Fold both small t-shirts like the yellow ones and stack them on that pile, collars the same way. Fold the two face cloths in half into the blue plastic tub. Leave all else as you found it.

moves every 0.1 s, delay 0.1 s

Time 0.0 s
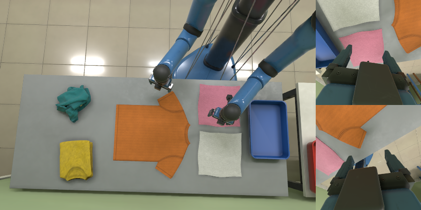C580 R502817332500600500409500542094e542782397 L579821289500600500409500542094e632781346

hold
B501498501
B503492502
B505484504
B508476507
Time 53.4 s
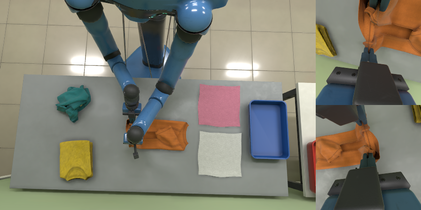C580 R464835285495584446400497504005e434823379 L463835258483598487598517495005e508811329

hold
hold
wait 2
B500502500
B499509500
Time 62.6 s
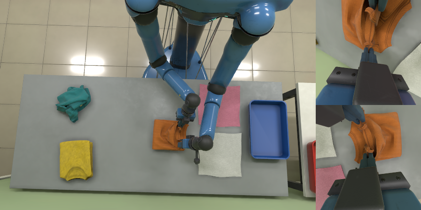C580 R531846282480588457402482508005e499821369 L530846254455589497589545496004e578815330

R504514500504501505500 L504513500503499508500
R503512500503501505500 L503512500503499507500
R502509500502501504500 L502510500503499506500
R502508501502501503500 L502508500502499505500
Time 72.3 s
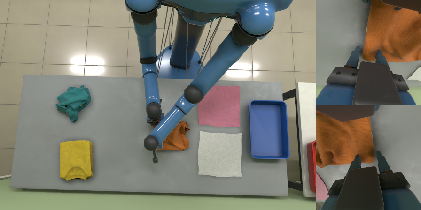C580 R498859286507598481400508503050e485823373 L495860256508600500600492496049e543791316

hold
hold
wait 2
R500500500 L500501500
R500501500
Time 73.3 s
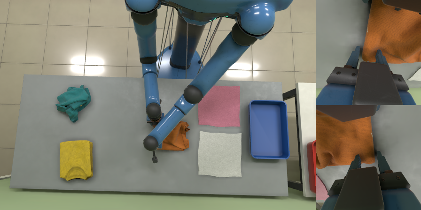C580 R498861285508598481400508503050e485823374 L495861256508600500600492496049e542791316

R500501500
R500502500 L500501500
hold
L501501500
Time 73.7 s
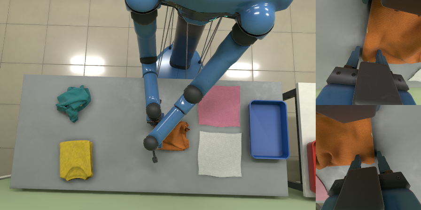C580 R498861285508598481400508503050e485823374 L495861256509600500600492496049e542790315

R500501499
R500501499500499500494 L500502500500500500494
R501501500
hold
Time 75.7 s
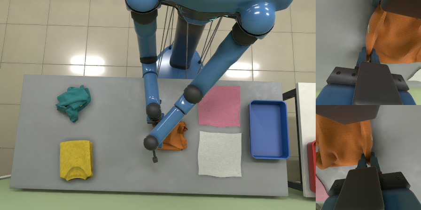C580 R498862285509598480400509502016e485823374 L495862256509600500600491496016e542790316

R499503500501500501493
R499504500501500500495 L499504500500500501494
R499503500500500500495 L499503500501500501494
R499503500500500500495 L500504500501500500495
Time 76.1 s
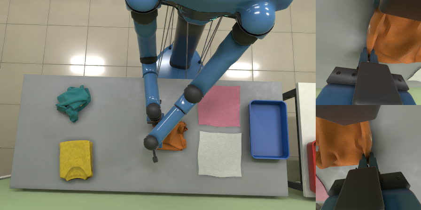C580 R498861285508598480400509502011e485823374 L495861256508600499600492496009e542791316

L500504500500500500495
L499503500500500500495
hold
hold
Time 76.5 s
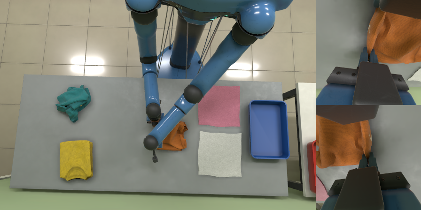C580 R498861285509598480400509502009e485823374 L495861256509600500600491496009e542791316

R500504500
L500502500
R499503500
L500503499
hold
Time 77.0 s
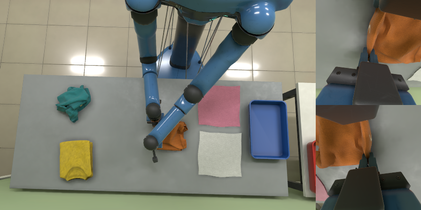C580 R498861285509598480400509502009e485823374 L495861256509600500600491496009e542791316

R500504500 L500503500
hold
hold
R500499500500500501500 L500499499500500502500
R501493501499501501500 L501494499500500503500
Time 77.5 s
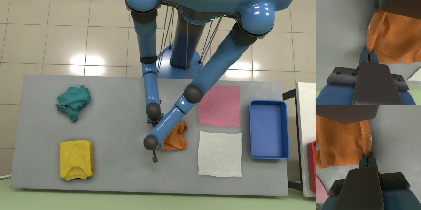C580 R498861285508598480400509502009e485823374 L495861256508600500600491496009e542791316

R502489501498501502500 L503488500500500504500
R503484500497500502500 L504483500499500505500
R505480501496500502500 L505481500499499506500
R507478501495501502500 L506479500498499506500
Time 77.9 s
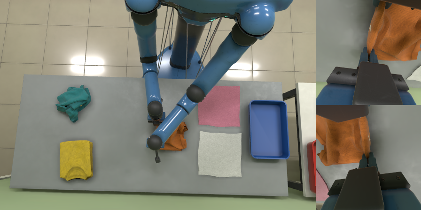C580 R499856285506597476400507503008e486823375 L497855256502600499600498496009e546796318

R509477501494501502500 L509477500497500506500
R511476501493500502500 L512477500497500506500
R513477501493500502500 L514478500496500506500
R514479500494500502500 L515479500496500505500
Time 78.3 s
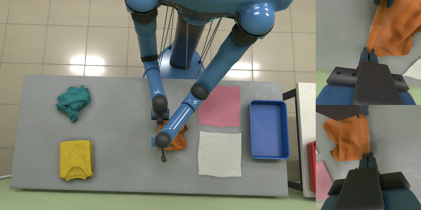C580 R504844286502594465400503503008e487824376 L502844256491599493600509496008e554804322

R515481500495500502500 L516481500497500505500
R516483500495500502500 L516483499497500504500
R516486500496501502500 L516486499497500503500
R516488500497501501500 L515488499498500503500
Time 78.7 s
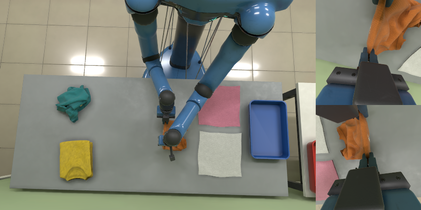C580 R510837286499591459400501503008e488823376 L508837256485598489599515496008e558807324

R514491500498500501500 L514491499499500502500
R511493500 L511494499499500502500
R506496500 L506497500499500501500
hold
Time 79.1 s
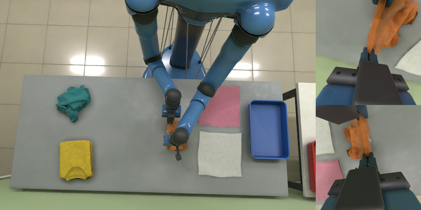C580 R516834285498590457400499504008e491823374 L514834256482597487598518496008e562809326

hold
hold
hold
R500498501 L500498499
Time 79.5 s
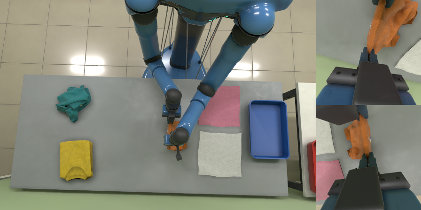C580 R516834285498590457400500504008e491823373 L514834256482598487598518496008e562809326

R500493501e500494501 L500493499e500493500
R500486500e500486501 L500486500e500486501
R500480501e500481501 L500481500e500481501
R500476501e501480499 L500477500e500480500
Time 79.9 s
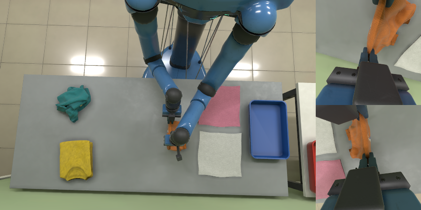C580 R516829285498590457400500504008e491820373 L514829256482598487598518496008e562806325

R500475501e501480498 L500475500e499479499
R500477501e500480500 L500477500e500480500
R500480500e500480501 L500480500e500480501
R500479500e500480500 L500479500e500480500
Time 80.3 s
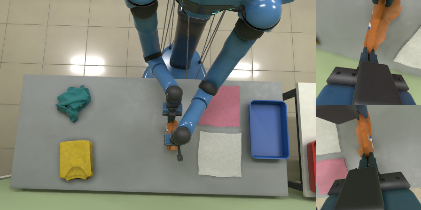C580 R516819285498590457400500504008e491811372 L514819256482597487598518496008e562797325

R500480501e500480501 L500481500e500481500
R500480501e500480501 L500481500e500481501
R500480501e500480501 L500481500e500481501
R500479500e500480501 L500479500e500480500
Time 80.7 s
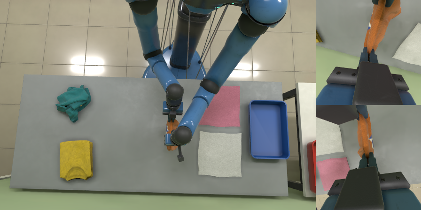C580 R516810285498590457400500504008e491802373 L514810256482598487598518496008e562788325

R500479500e500480501 L500479500e500480500
R501480501e500480501 L500480500e500480500
R501480501e500480501 L500481500e500480501
R500482501e499480502 L500482500e501480501
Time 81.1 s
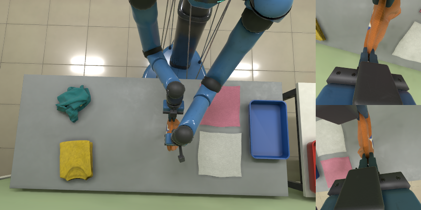C580 R516801285498590457400500504008e491793372 L514801256482598487598518496008e562779325

R500486500e498482504 L500487500e501482502
R500493500e499489503 L500493500e501490502
hold
hold
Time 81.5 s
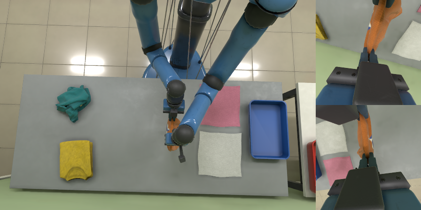C580 R516796285498590457400500504008e491785373 L514796256482598487598518496008e562771326

R500498500
hold
hold
hold
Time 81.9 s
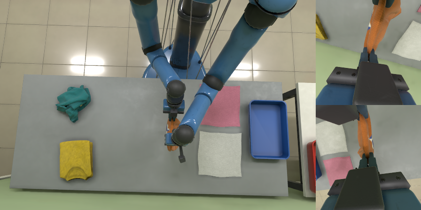C580 R516796285498590457400500504008e491785373 L514796256482598487598518496008e562772326

R500499501
hold
hold
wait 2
R499499501500497501500 L502499500500498501500
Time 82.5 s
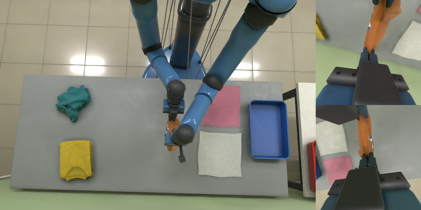C580 R516796285498590457400500504008e491785373 L514796256482598487598518496008e562772326

R498499500500495502500 L505499500500495502500
R497498500500493502500 L506499500500492502500
R497498500500492502500 L507499500500491502500
R496498499500491502500 L508499500500491502500
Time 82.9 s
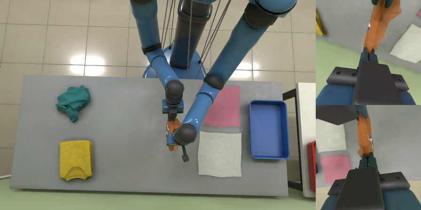C580 R515796285500590457400497494008e490785374 L516796256480597486598521506008e564773327

R495498498500489503500 L508499500501489503500
R495498498499488504500 L509499500501488503500
R496498498499488504500 L510499500500487503500
R496498498500487504500 L510499501500486503500
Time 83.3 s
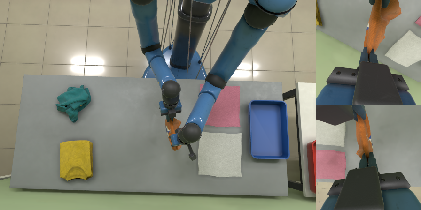C580 R513795284502590457403492479008e490785374 L519795256479596484595524521008e566774328

R495498498500486505500 L510498501501486503500
R495498497499486505500 L510498501501485503500
R496498496499486506500 L510499502500484503500
R496498495499485507500 L511498502500484503500
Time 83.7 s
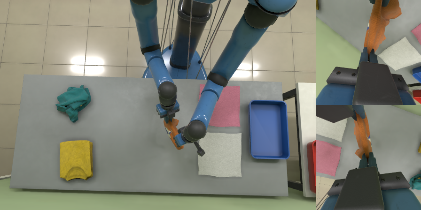C580 R511795283505590457410485459008e489785373 L524795257478595480586528542008e569776331

R496498495499484507500 L512498503500484503500
R496498494499484507500 L511498504500483503500
R496498493499485507500 L510498504500483503500
R496498493499485507500 L509499504499483503500
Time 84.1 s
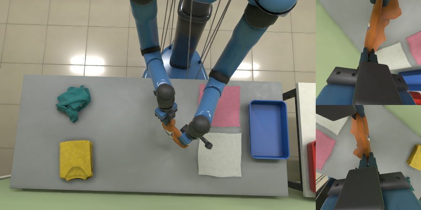C580 R509794280506590457425476439008e489785371 L529794258480594474571533562007e571779334

R496498492499485507500 L507499504499484503500
R495498492499485506500 L505499504500484503500
R495498491499485506500 L502498503500484503500
R496499490499486506500 L501499503500485503500
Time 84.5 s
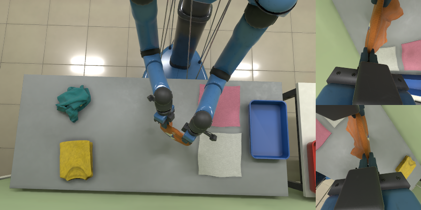C580 R507793276507590457444468424008e489784368 L531794260482593469552536578007e573780338

R496499490499487506500 L501499503500486503500
R496499491499487506500 L501499503499486503500
R496498490499488506500 L501499503499487503500
R496498490499489505500 L501499502499488503500
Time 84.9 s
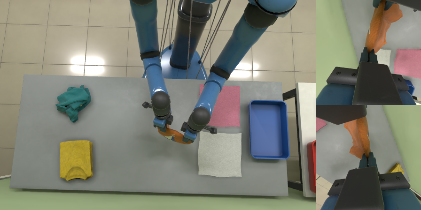C580 R505793272507590457464463415008e489783364 L532793261485592464532539587007e573781341

R496499491499489504500 L501499502500489503500
R497499492499490504500 L500500502500490502500
R497499492499492504500 L500500502499491502500
R497500493499493503500 L500500502499493502500
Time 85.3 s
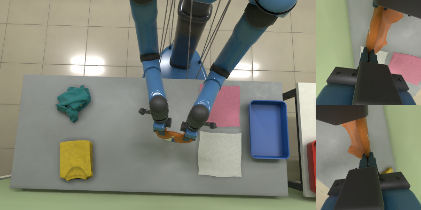C580 R504793268508590458480460411008e488782360 L532793262488591461516540590007e574782343

R498500495499494502500 L501499501500494501500
R499499497 L501499501500496501500
R499499499500499501500
hold
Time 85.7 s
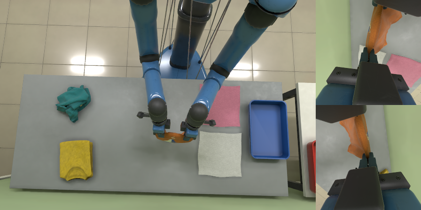C580 R503793265509590457487459410008e488781359 L532793262489591460508541591007e574782344

hold
hold
hold
B500498500
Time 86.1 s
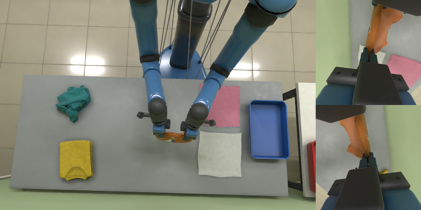C580 R503793266509590457487459410008e488781358 L532793262489591460508541591007e574782344

B501492501
B501486503
B502480504
B502473504
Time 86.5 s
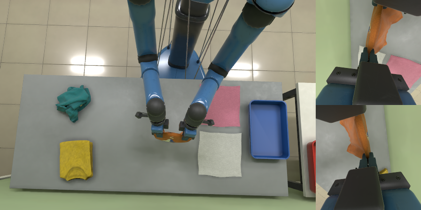C580 R500793266509590458488459410008e485781359 L529793263488591460508541591007e571782344

B503467505
B503462507
B503457508
B504452508
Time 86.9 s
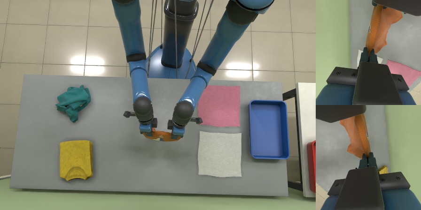C580 R485793267510590458490459409008e467781360 L514793265490591460506541591007e553782347

B505448509
B505444510
B504441510
B505439510
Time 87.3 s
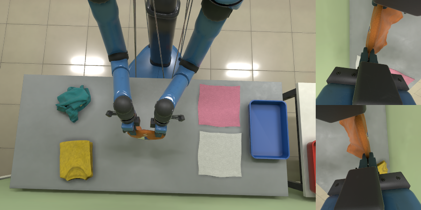C580 R467793268511590458492459409008e450781360 L496793266491591459504541591007e536782350

B506437511
B506436512
B505435512
B505436511
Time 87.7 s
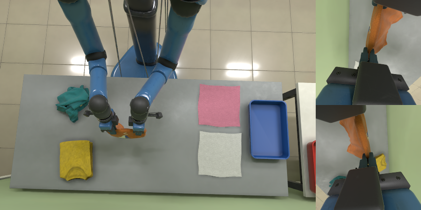C580 R443793269512590458495459409008e423781360 L472793268492591459500541591007e510782353

B505436511
B506438511
B505440510
B505443510
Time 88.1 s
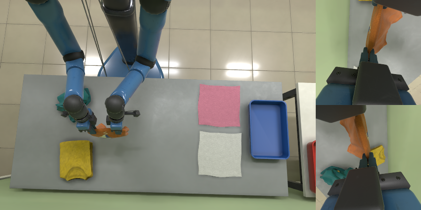C580 R419793269514590459498459409008e397781360 L448793269494591459497541591007e483782355

B505446509
B504450509
B503455508
B503460507
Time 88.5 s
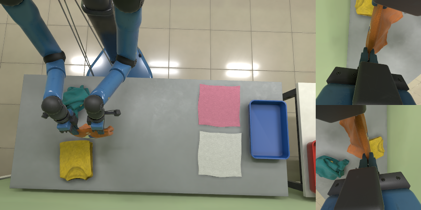C580 R399793268515590459501459409008e374781358 L429793269495591459495541591007e460782356

B503465506
B503471505
B502477504
B501483503
